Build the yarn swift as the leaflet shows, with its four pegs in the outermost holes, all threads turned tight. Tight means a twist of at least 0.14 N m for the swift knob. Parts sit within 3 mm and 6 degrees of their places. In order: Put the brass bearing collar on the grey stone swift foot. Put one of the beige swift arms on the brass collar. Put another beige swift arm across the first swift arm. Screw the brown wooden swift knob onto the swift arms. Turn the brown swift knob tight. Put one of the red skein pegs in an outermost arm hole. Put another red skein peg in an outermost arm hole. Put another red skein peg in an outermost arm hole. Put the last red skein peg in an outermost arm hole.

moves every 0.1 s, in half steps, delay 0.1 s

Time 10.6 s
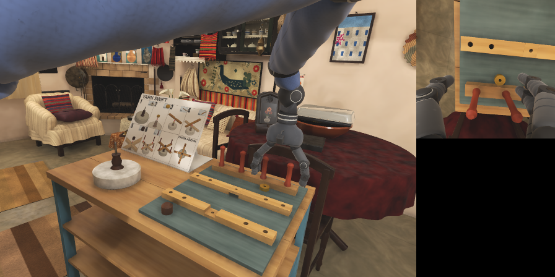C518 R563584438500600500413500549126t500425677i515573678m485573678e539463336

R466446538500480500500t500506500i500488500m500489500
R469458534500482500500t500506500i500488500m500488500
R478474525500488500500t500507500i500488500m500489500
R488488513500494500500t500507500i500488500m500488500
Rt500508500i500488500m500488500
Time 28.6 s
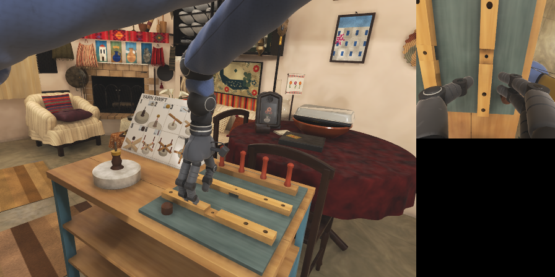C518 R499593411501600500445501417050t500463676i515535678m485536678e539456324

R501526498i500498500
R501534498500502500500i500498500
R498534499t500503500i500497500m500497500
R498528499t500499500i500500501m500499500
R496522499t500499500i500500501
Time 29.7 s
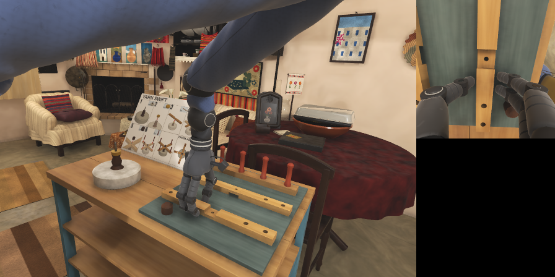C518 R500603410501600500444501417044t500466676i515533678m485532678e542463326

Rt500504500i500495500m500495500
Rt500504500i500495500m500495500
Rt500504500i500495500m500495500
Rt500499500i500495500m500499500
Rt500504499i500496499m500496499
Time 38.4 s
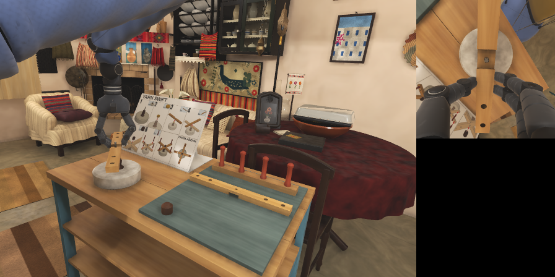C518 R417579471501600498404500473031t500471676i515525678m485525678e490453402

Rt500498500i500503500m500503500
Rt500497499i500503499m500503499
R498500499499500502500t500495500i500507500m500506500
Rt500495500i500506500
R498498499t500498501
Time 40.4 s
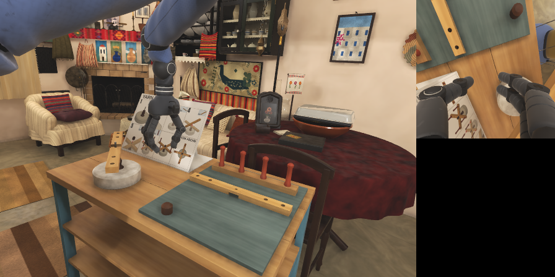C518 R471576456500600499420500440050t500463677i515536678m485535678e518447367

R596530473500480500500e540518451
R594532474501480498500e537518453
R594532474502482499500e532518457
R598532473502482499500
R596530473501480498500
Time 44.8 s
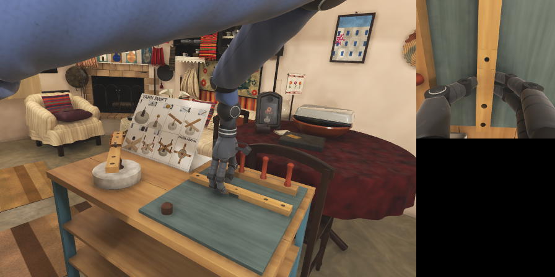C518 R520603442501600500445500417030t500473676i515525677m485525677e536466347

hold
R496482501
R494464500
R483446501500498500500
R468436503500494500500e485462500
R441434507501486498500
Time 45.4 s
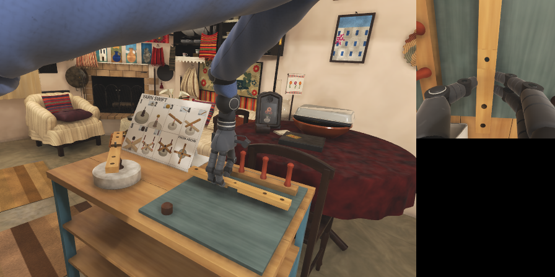C518 R517594442500600500446501416030t500473676i515525678m485525677e535460345

R415440510499480498500
R405448511498480499500
R404452513498480499500
R405454511498478499500e469466532
R402452512500478500500e467464534
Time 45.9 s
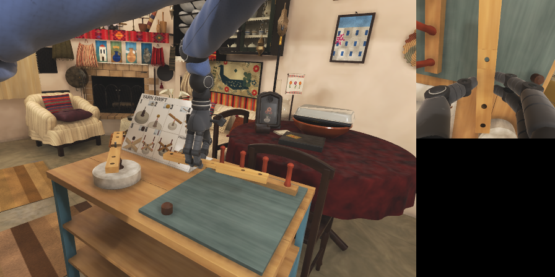C518 R490579446502600500465501406030t500473676i515525678m485525677e527449352

R402454512500478500500e467468534
R400458512500478500500e464472537
R398464511498478499500e462476541
R398466511498478499500e459476544
R397472510500478500500e459478546
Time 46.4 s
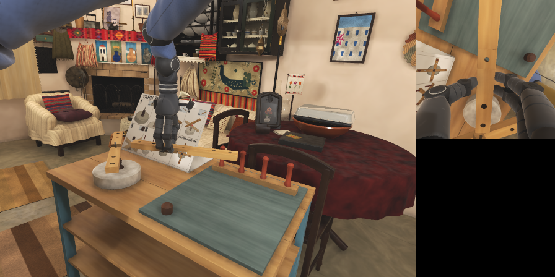C518 R466570449502600501483501401030t500473676i515525678m485525677e516440363

R394476512500478500500e456482549
R396480512498478499500e455486551
R396486512498476499500e451488552
R396490512500476500500e448490553
R394492512500478500500e446492555
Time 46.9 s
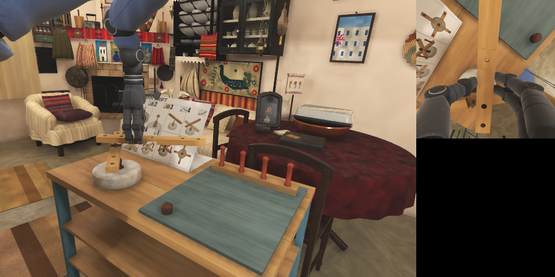C518 R438566453503600501505501400030t500473676i515525678m485525677e502435377

R394494512500478500500e443494556
R394496512500476500500e441496555
R405496511500478500500e444498548
R418496509500482500500e452500540
R448506505500490500500e470508529
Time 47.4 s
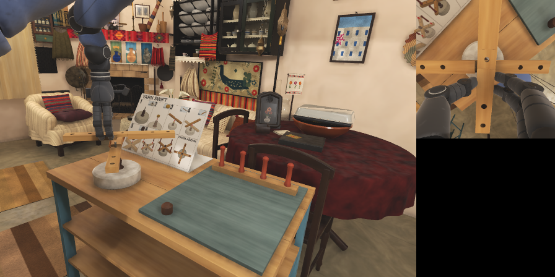C518 R412565456503600501525500403030t500473676i515525678m485525677e486433391

R474516503500496500500e490514520
R492514500499498502500e499512510
R496504499e503506503
hold
hold
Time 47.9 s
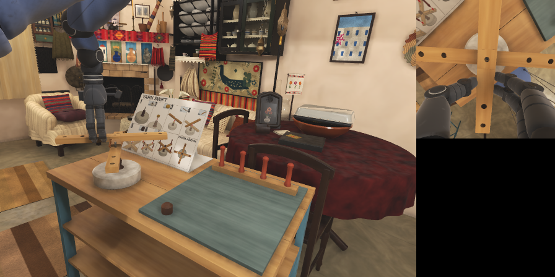C518 R409568456502600500527500404030t500473676i515525678m485525677e485434394

hold
hold
R498498499501500498500
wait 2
R498504499
R498512499
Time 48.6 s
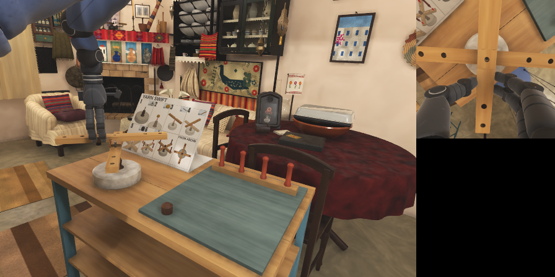C518 R409569456503600501527500404030t500473676i515525678m485525677e484435394

R498518499
R498518499
R498518499
R498516499
R498514499
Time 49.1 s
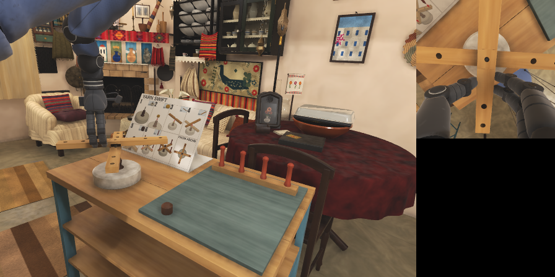C518 R410574456503600501527500404030t500473676i515525678m485525677e485438397

R498510499
R498508499
R498506499
R498506499
hold
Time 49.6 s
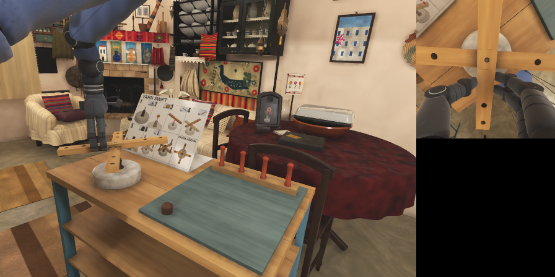C518 R410576456503600501527500404030t500473676i515525677m485525678e485440398

hold
hold
hold
R498494501
R496488501
hold
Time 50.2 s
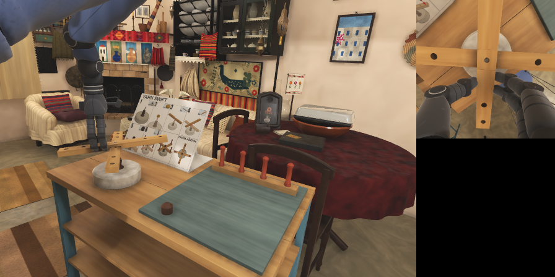C518 R410576456503600501527500404030t500473676i515525677m485525677e485439397

R498502499
R498506499
R498506499
hold
R498502499
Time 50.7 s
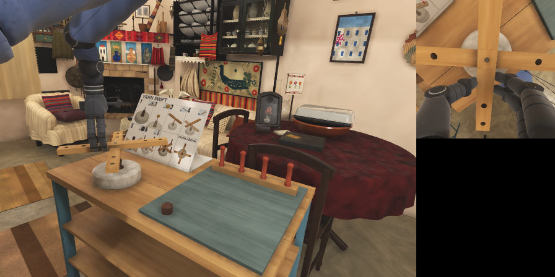C518 R409577456503600501527500404030t500473676i515525677m485525677e485440398

hold
hold
hold
R498494499
R498488499
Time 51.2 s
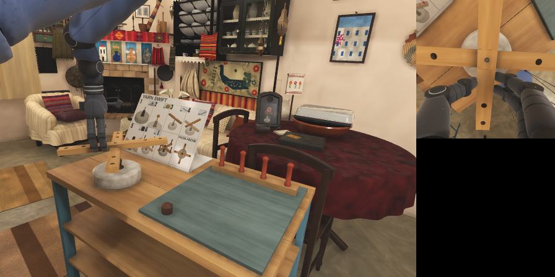C518 R410576456503600501527500404030t500473676i515525678m485525677e485440398

hold
R498498499
R498504499
R498506499
R498504499
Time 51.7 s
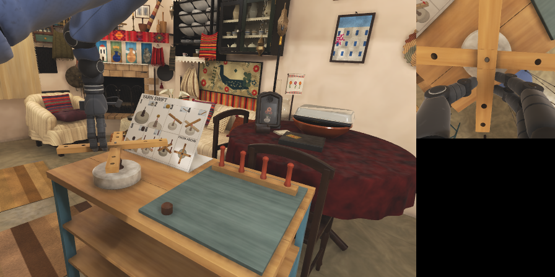C518 R410577456503600501527500404030t500473676i515525678m485525677e485440398

hold
hold
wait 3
R498504499
R498508499
R498506501
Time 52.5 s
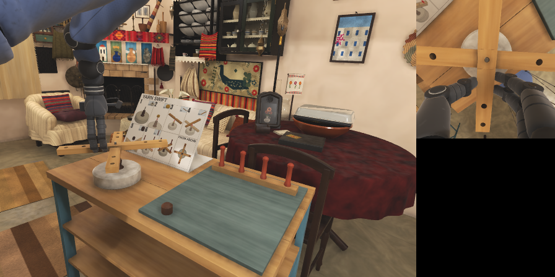C518 R410578456503600501527500404030t500473676i515525678m485525677e485441398

hold
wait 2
Rt500513496i500490497m500488497
Rt500501500i500499500m500499500
Rt500499500i500501500m500501500
Rt500498500i500503500m500503500
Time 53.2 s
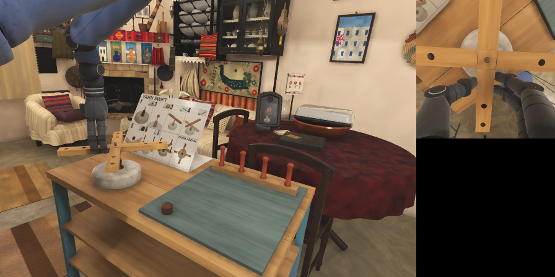C518 R410578456503600501527500404033t500471676i515527678m485527678e485441398

Rt500497500i500504500m500504500
Rt500495500i500506500m500506500
Rt500495500
Rt500497500
R496498499
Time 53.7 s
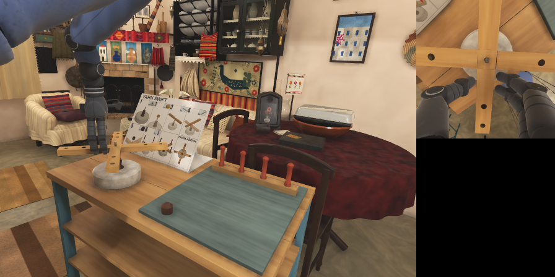C518 R410578456503600501527500404045t500465676i515533678m485533678e485441398

R497500497
hold
hold
hold
R498482501t500501500i500498500m500499500e498488493
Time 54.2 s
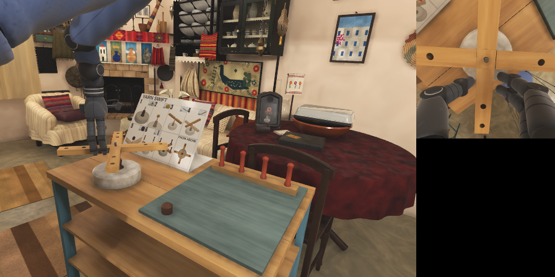C518 R410579456503600501527500404046t500465676i515533678m485533678e485441398

R501466498500498500500t500504499i500496499m500496499e498476485
R515450486500494500500t500501500i500499500m500499500
R534446471500490500500i500501500
R558452455498482499500
R576466442498476501500
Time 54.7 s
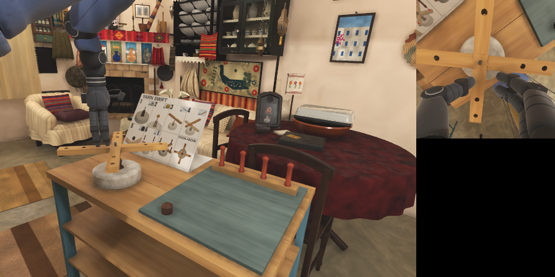C518 R417567450503600501535500406043t500467676i515532678m485532678e491432387

R584486438498474501500e567482416
R584504436498474499500
R581522439498474499500
R581534441498474499500
R581540439498474499500e564522434
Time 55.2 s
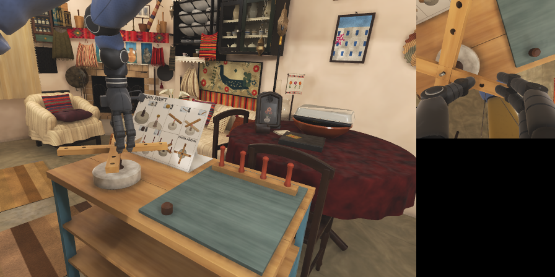C518 R440570433502600501557500418043t500467676i515532678m485532678e509433366

R579540438500476500500e558522432
R579540440500476500500e559526430
R579540440498476499500e557530430
R579540440498476499500e554532426
R580540443500476500500e553534422
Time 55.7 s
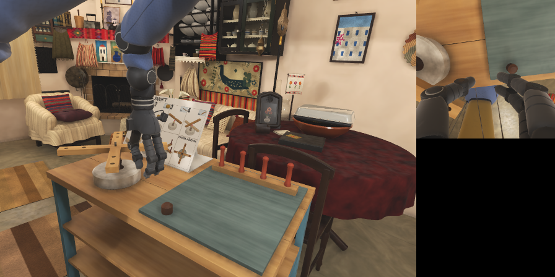C518 R463582416500600501575500434043t500467676i515532678m485532678e525439346

R570538448500476500500e547534429
R558538455501480498500e535532446
R533536473499490498500
R512530489
R500518500
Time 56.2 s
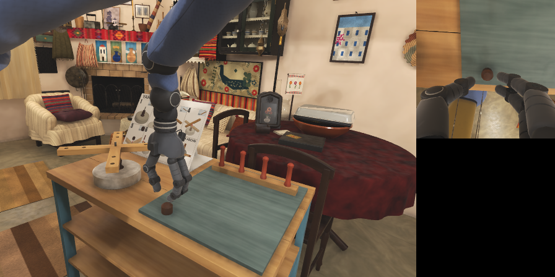C518 R476593406500600500583500445043t500467676i515532678m485532678e533447335

hold
hold
hold
hold
hold
R498496501
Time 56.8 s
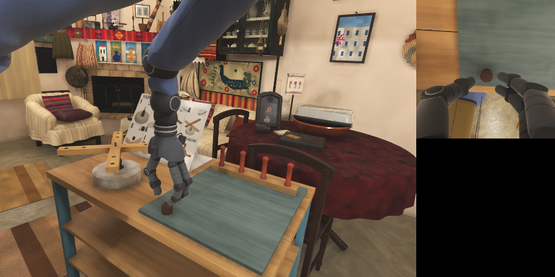C518 R476593406501600500583500444043t500467676i515532678m485532678e533448336

R498496501
hold
hold
R498512501t500501500i500499500m500499500
R498526501t500508499i500493499m500494499
R498532501t500502500i500498500m500498500
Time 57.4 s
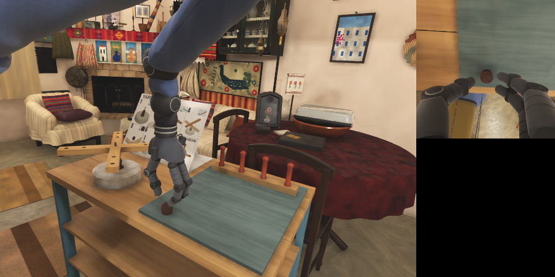C518 R476596406501600500583500444040t500469676i515531678m485531678e533450337

R498530499t500510497i500492498m500492498
R496526499t500498501i500501501m500501501
R498520499e515536498
R498510499i500503501
hold
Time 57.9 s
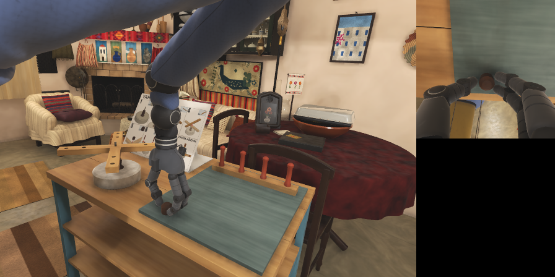C518 R476603406500600500583500445037t500470677i515529678m485529678e536457339

R498498501
hold
Rt500504500i500496500m500495500
Rt500505500i500495500m500494500
Rt500505500i500495500m500494500
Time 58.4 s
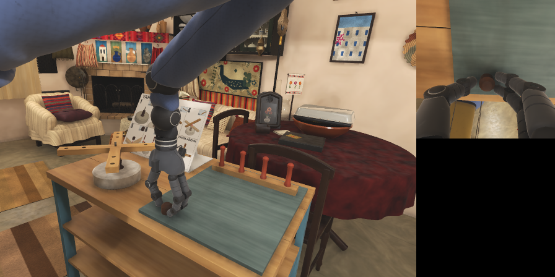C518 R476603406501600500583500445030t500473677i515526678m485525678e536457339

Rt500505500i500495500m500494500
Rt500501500i500495500m500499500
Ri500495500
Rt500502499i500499500m500497499
Rt500513496i500493498m500489497
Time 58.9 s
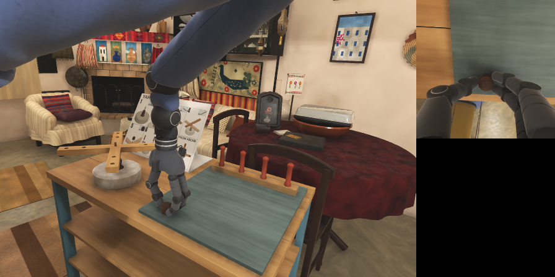C518 R476603406501600500583500444026t500474677i515522678m485523679e536457339

Rt500521492i500487495m500483494
Rt500521492i500486494m500483494
Rt500521492i500485494m500482494
hold
hold
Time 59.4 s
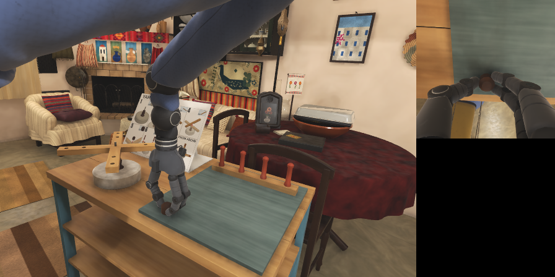C518 R476603406501600500583500444022t500477676i515521678m485523678e536457339

R498482499
R496466501500498500500
R486450510500494500500
R473440521500488500500
R454434540500480500500e468452528
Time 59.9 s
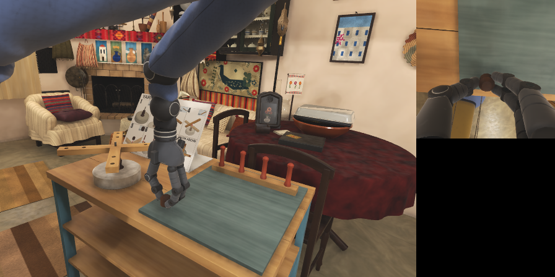C518 R474593409501600501586500449022t500477676i515521678m485523678e533451338

R440434553500474500500t500521491i500484494m500481493
R436436560498472499500t500523491i500483494m500480493
R436438560498472499500t500524490i500482493m500479492
R434440559500472500500t500525489i500481493m500478492e451458550
R431442561500470500500e447460551
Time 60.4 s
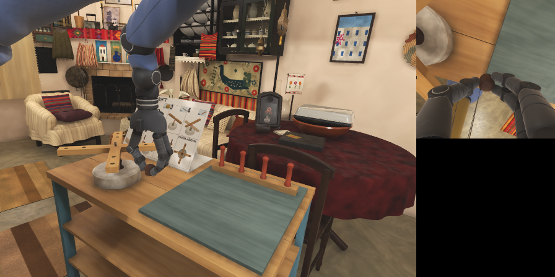C518 R458577424501600500596499472022t500477676i515521678m485523678e520437353

R428450564500468500500t500526488i500480492m500477491e445468557
R428460566500468500500t500527488m500476491e447476559
R425468569499466502500e442482566
R422476570499466502500e442488568
R422484570500466500500e439494569
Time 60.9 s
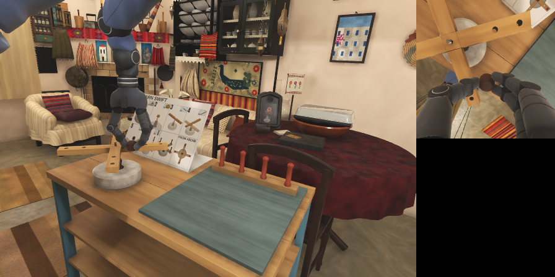C518 R438567443501600499600499503022t500477676i515521678m485522678e503429371

R420488570502466501500e435498568
R428492564502468501500
R440496553500472500500
R460506536500482500500
R480516517502492501500
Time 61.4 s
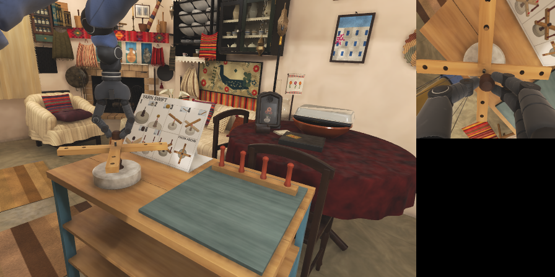C518 R422566459501600499596499529022t500477676i515521678m485522678e487429387

R493512504
R496504499
hold
hold
hold
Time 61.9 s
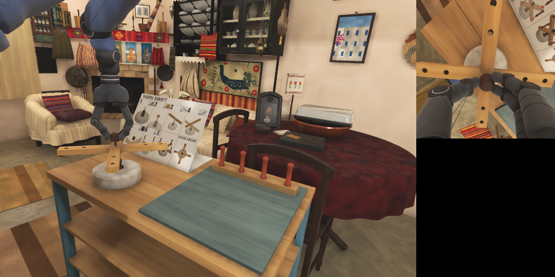C518 R421568459501600500595499530022t500477676i515521678m485522678e487430388

hold
hold
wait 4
R495502503499500496500
R493504502500500494500
R493504502
